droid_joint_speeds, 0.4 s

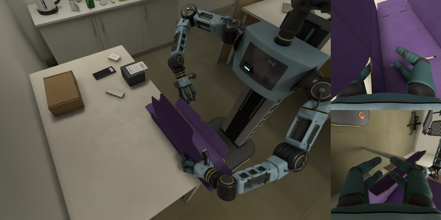R joints 76 83 -103 126 119 -42 -70, 346 -161 841, 1 72 -69, 1 69 72, 16, tips 19 -16 131, 19 16 131, -19 16 131, -19 -16 131. L joints 37 26 -26 69 92 -81 -1, 547 104 834, 2 -85 -53, -97 10 -20, 43, tips 19 30 131, 19 -30 131, -19 -30 131, -19 29 131. Torso joints 640. Base. Camera 826 298 1618, -34 -49 -80, -84 54 3

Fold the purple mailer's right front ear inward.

[-0.12, -0.16, 0.05, -0.47, 0.46, -0.16, -0.61, 0.86, 0.000, 0.000, 0.000, 0.000, 0.000, 0.000, 0.000, 0.000, 0.000, 0.000, 0.000, 0.000, 0.00, 0.00, 0.00, 0.00, 0.00, 0.00, 0.00, 0.74, 0.000, 0.000, 0.000, 0.000, 0.000, 0.000, 0.000, 0.000, 0.000, 0.000, 0.000, 0.000, 0.000, 0.000, 0.000, 0.000]
